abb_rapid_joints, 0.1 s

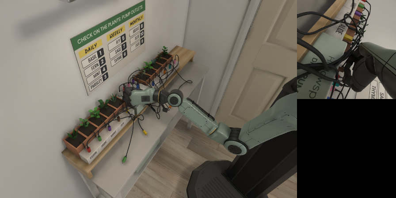R joints 64 12 103 27 -35 -102, 412 -617 186, 6 -98 -21, 99 4 10, 0, tips 21 50 128, 25 63 131, 8 52 85, -13 49 76. Torso joints 580. Base. Camera 733 48 884, -39 -57 -72, -83 56 0
MoveAbsJ [64.4,12.4,103.4,26.8,-35.2,-101.9], vmax, fine, tool0;
g_MoveTo 0.0;
Set_thumb [20.6,50.0,128.4];
Set_index [25.2,63.3,131.2];
Set_middle [8.3,52.4,84.7];
Set_ring [-13.2,49.3,75.5];
Set_torso [579.6];
Set_base [0.0,0.0,0.0];

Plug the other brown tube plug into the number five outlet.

MoveAbsJ [64.5,12.7,103.2,26.6,-35.6,-101.8], vmax, fine, tool0;
g_MoveTo 0.3;
Set_thumb [22.6,43.0,128.4];
Set_index [24.2,69.3,130.2];
Set_middle [8.3,52.4,87.7];
Set_ring [-13.2,48.3,78.5];
